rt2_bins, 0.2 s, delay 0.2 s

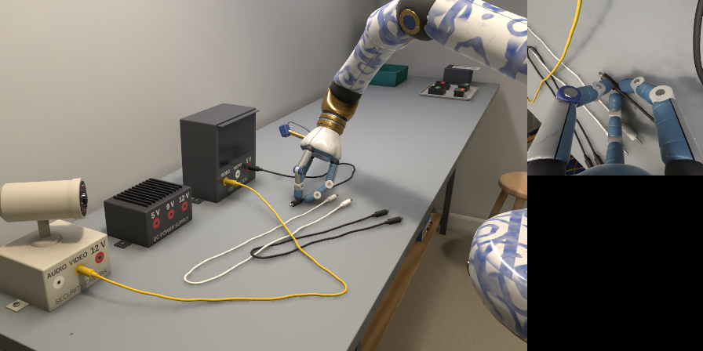R 589 -163 20, 14 54 -83, -21 -80 -56, 12, tips 0 -13 147, 14 8 147, -11 7 146. Base. Camera 187 771 455, 44 -82 -36, -88 -47 1

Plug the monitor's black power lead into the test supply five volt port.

0 128 128 128 128 128 128 250 128 126 127 126 126 128 125 129 128 128 128 128
